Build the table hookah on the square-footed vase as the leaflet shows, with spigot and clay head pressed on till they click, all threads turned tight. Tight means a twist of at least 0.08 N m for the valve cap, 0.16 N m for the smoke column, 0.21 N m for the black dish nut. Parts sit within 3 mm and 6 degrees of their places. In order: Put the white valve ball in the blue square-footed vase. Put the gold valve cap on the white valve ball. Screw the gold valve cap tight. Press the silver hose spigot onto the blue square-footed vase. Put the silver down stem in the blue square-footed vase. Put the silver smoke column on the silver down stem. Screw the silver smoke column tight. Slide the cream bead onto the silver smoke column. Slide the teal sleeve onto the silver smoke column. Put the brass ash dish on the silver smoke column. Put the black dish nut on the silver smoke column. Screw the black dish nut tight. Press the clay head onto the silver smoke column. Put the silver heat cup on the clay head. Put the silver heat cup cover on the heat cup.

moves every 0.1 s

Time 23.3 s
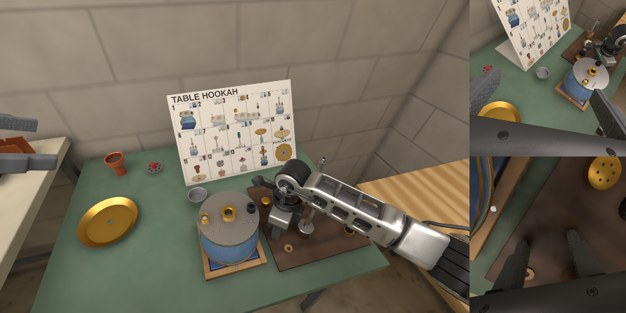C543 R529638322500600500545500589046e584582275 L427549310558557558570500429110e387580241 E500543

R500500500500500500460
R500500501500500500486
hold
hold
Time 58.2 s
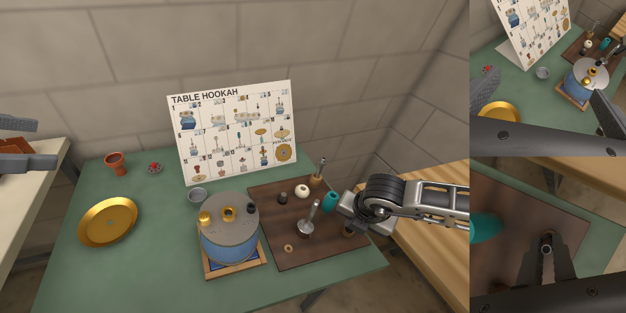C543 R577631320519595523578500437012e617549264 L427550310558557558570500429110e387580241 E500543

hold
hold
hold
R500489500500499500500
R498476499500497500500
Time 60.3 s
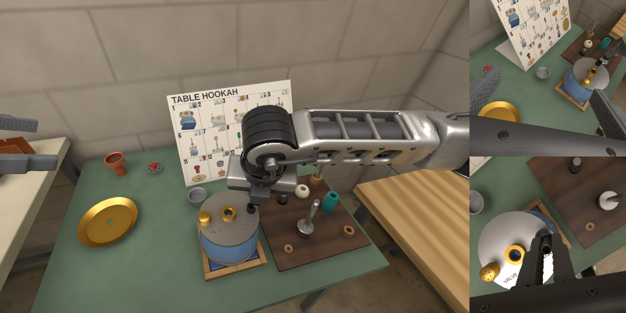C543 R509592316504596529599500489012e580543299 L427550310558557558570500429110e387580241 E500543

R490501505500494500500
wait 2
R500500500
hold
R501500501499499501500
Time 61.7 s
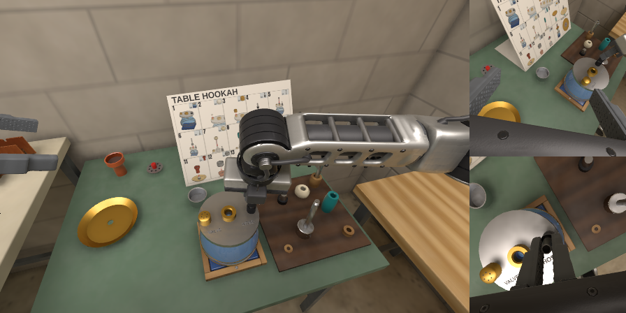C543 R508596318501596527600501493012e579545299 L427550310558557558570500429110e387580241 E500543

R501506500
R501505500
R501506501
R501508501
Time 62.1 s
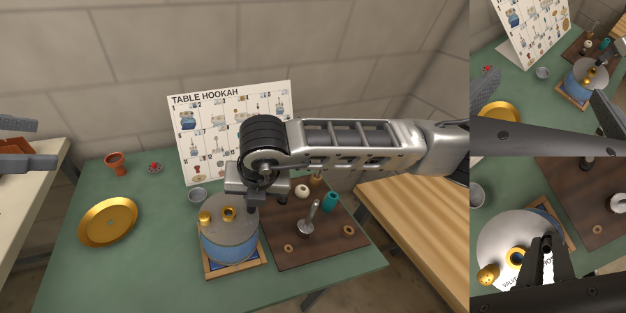C543 R508597318501596528600501493012e579545299 L427550310558557558570500429110e387580241 E500543

R501511501
hold
R501511500
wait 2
R501505500
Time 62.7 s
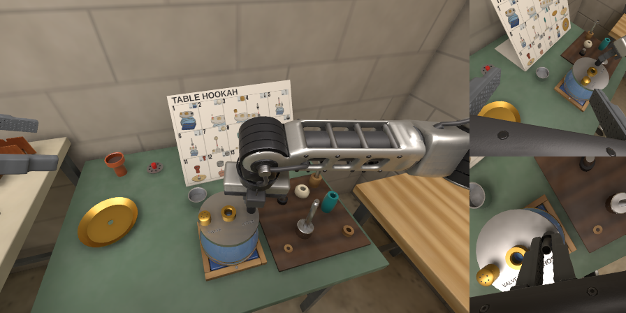C543 R508597318501596528600501493012e579546299 L427550310558557558570500429110e387580241 E500543

R500501500
R500500500
hold
hold
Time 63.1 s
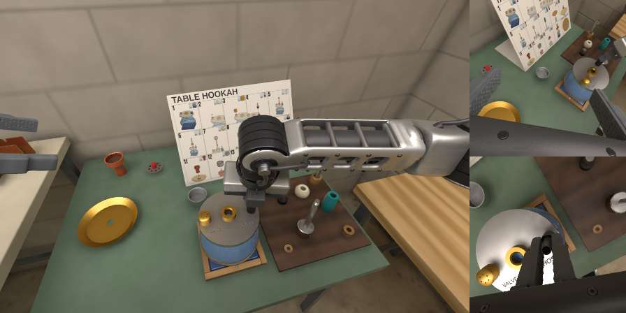C543 R508597317501596527600501493012e579546299 L427550310558557558570500429110e387580241 E500543

R500500500500501500515
hold
hold
hold
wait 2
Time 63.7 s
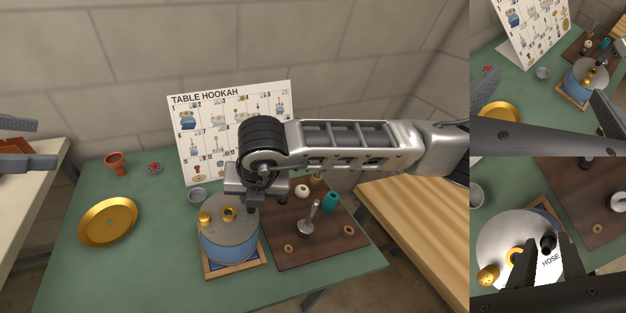C543 R508597317501596527600501492027e579546299 L427550310558557558570500429110e387580241 E500543

R502491505504498500500
R506482512509497500500
R514479523512496501500
R521483531513495501500
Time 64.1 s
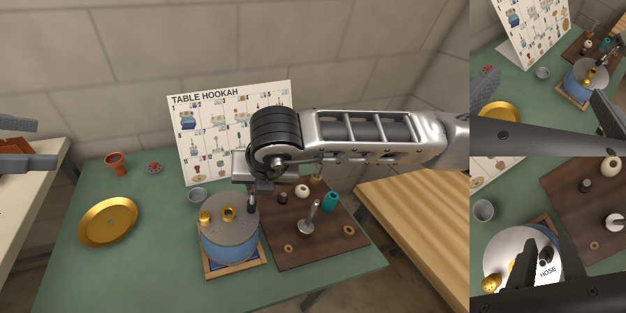C543 R512590324499592540600502497027e583542298 L427550310558557558570500429110e387580241 E500543

R529488536513495501500e531488486
R535493537513496501513
R540497534512496500500
R542501530511496500500
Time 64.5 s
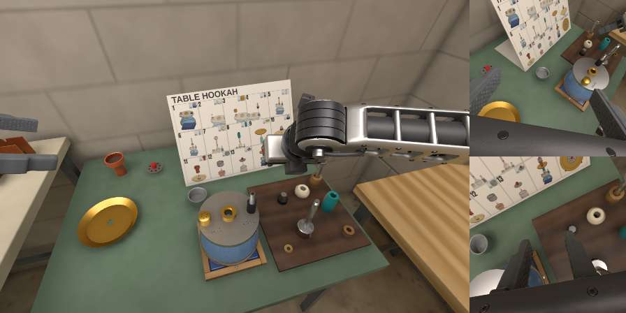C543 R527588339496583556600502504040e597539290 L427550310558557558570500429110e387580241 E500543

R543503526511497501500
R545505523511497501500
R546507520511496500500
R546509518511496500500
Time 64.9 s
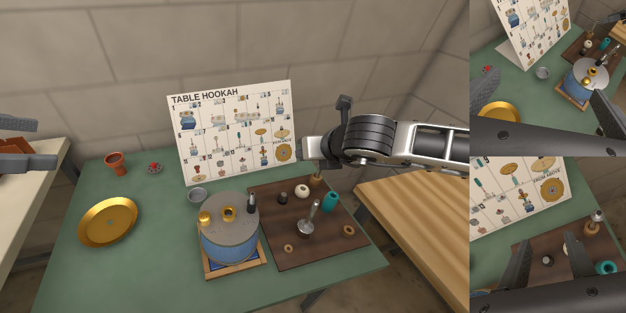C543 R547590349492573568599502510040e611541276 L427550310558557558570500429110e387580241 E500543

R545511516511497501500e523500467
R543513514511497501500
R535514513512497501500
R527514512511497501500
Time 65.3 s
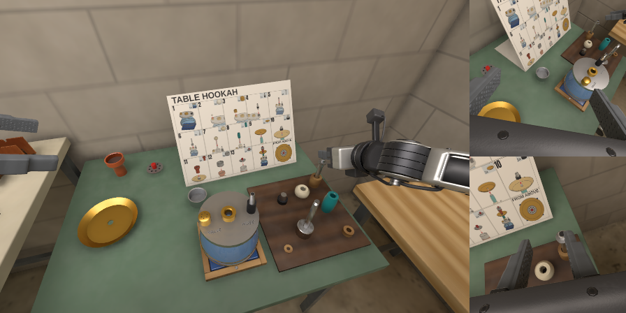C543 R563596355487560579599501515040e619542264 L427550310558557558570500429110e387580241 E500543

R515512509508497500500
R505509507505498500500e500513495
R499507507504498501500e498524493
R501506505504499501500e497529489
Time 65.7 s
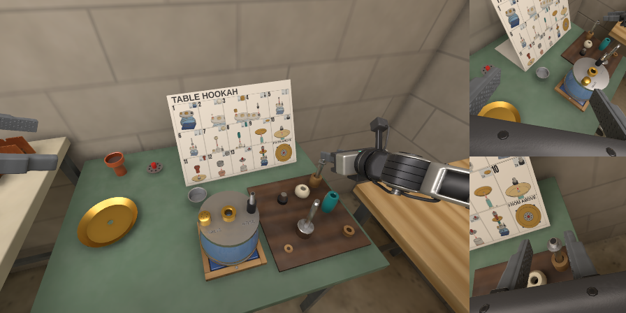C543 R566600358484554583598501519040e619548260 L427550310558557558570500429110e387580241 E500543

R504504502e498519491
hold
hold
R498508507e495510504
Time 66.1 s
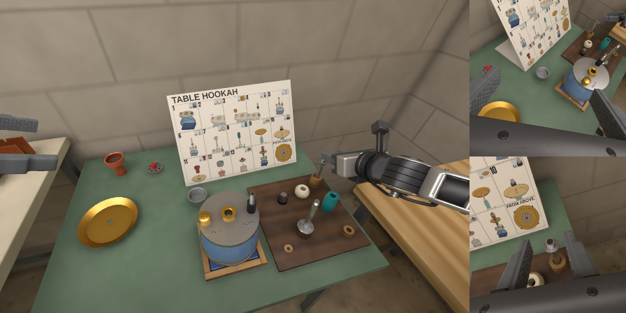C543 R567601359484553583598500518040e619553258 L427550310558557558570500429110e387580241 E500543

R497516513e490520506
R496519514e488522506
R497516512e489517506
R498512509e492512504
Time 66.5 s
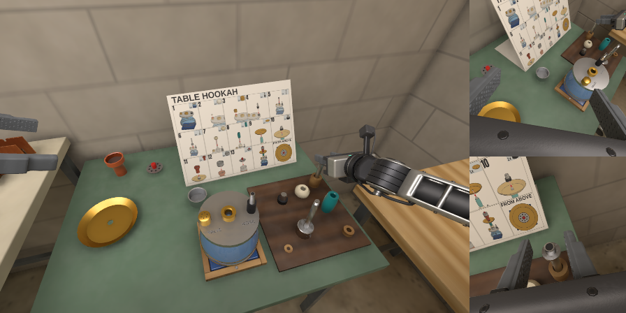C543 R565607364484553583598500519040e614561261 L427550310558557558570500429110e387580241 E500543

R499508506e494508503
hold
R500501500
hold
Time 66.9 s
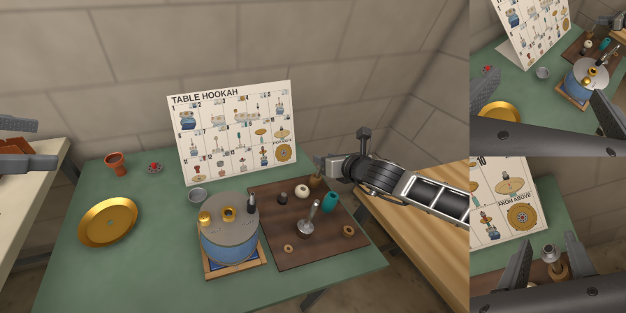C543 R565610365484553583598500518040e613563261 L427550310558557558570500429110e387580241 E500543

R500500500500500500460
hold
hold
hold
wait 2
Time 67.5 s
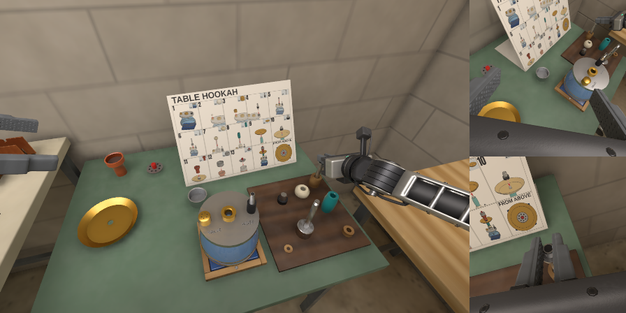C543 R565609365484553583598500518013e613563261 L427550310558557558570500429110e387580241 E500543

R500489500
R500477500
R498465500
R492459498
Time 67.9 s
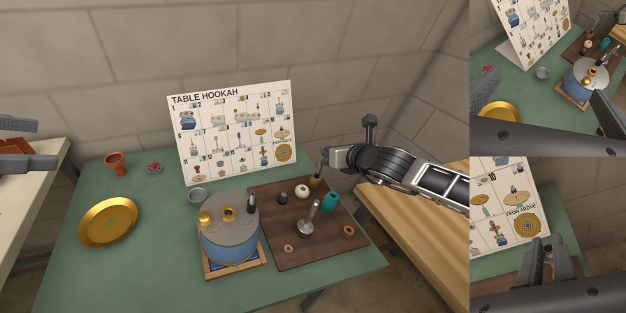C543 R564599365484553583598500518013e615559261 L427550310558557558570500429110e387580241 E500543

R480461493
R467467487500499500500
R458474482500496500500e496498510
R456479478500492500500
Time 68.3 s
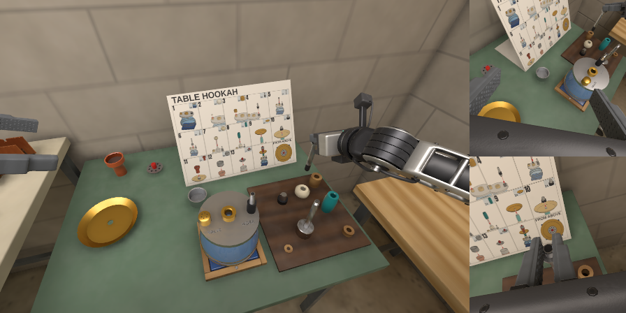C543 R552586360482553583598500521013e614557265 L427550310558557558570500429110e387580241 E500543

R455483476500489500500
R454485474500488500500
R455486473500489500500
R456487471500489500500e491502512
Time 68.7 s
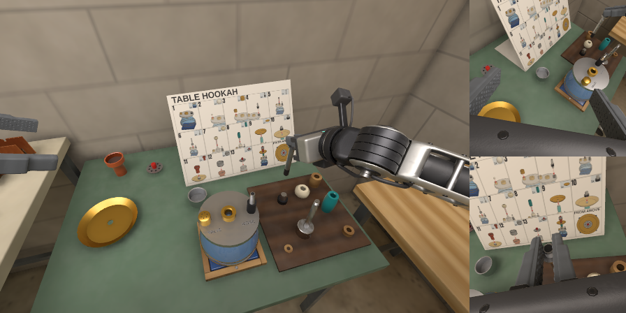C543 R531579348468553578593500538013e611558269 L427550310558557558570500429110e387580241 E500543

R457488469500489500500e490501513
R457488468500489500500e488503515
R457489467500488500500
R458490467500488500500
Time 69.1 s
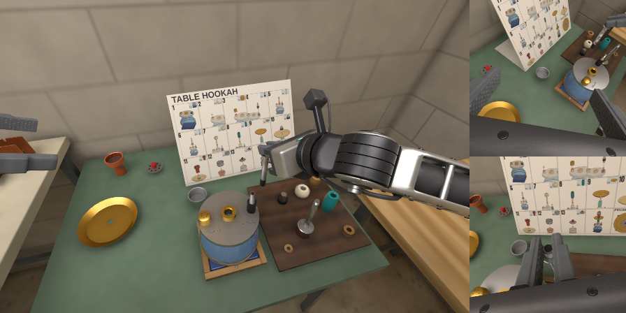C543 R512573334455553572585499553013e606559275 L427549310558557558570500429110e387580241 E500543

R461490467500488500500
R464492467500487500500
R469494470500487501500
R475496474500487501500e491499507
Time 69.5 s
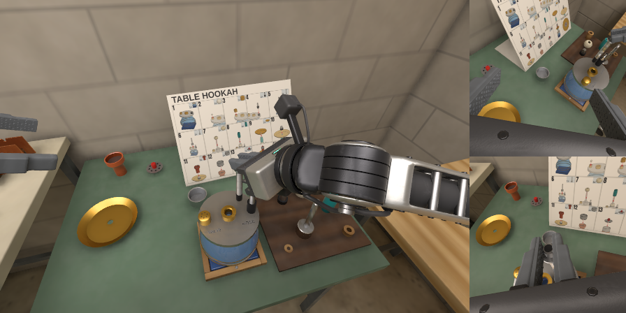C543 R498570320442553562573500568013e599561281 L427549310558557558570500429110e387580241 E500543

R481499479500487500500e498496504
R487502484500487500500
R494501491500492500500
hold
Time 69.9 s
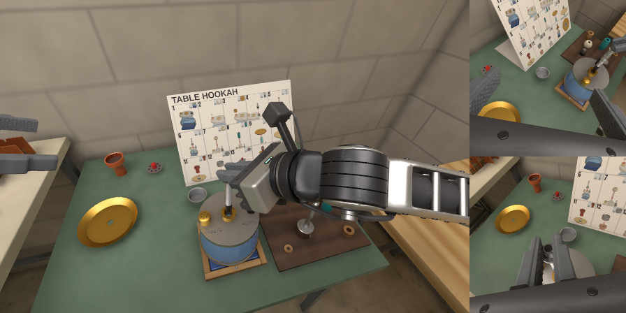C543 R493571315434553554563499578013e599560281 L427550310558557558570500429110e387580241 E500543

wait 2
R500501500
R500504500499500501500
R500506500
R500506500
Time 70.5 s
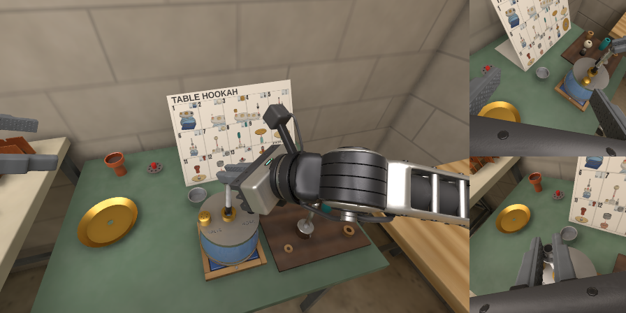C543 R493572315434553553563501578013e599561281 L427550310558557558570500429110e387580241 E500543

R500506500
R500506500
R500505500
hold
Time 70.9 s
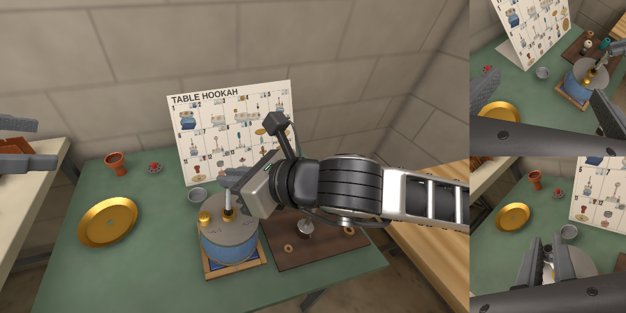C543 R493574315434553553563501578013e599562280 L427550310558557558570500429110e387580241 E500543

hold
hold
R500510500
R500521500
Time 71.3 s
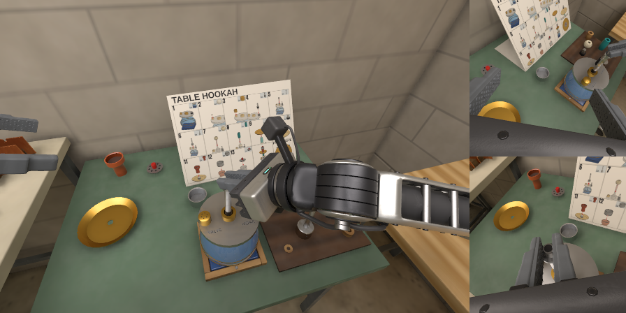C543 R493578315434553553563501578013e599563279 L427550310558557558570500429110e387580241 E500543

R501529500
R501531500e503511489
R500531500
R500528500
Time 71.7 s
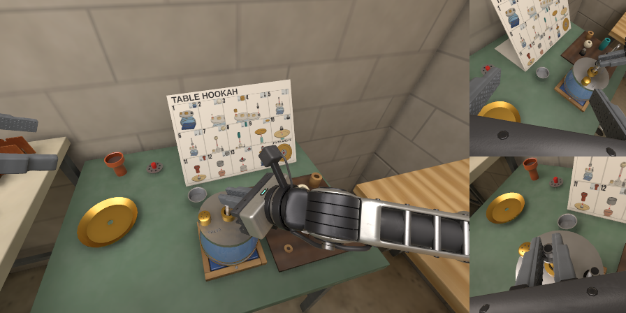C543 R493591315434553553563501578013e600569274 L427550310558557558570500429110e387580241 E500543

R500523500
R501519500
R500514499
R500509500e499508493
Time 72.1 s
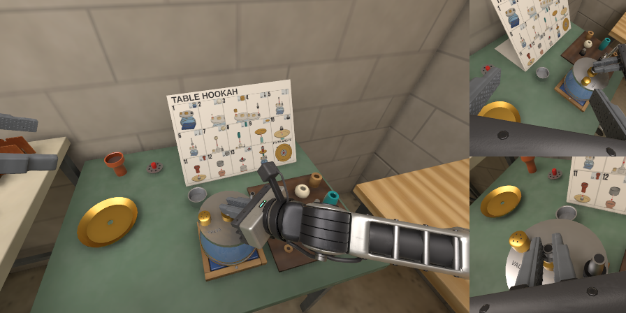C543 R493598315434553553563501578013e600573271 L427550310558557558570500429110e387580241 E500543

R500504500e498507494
hold
hold
R500500500
R500500500500500500515
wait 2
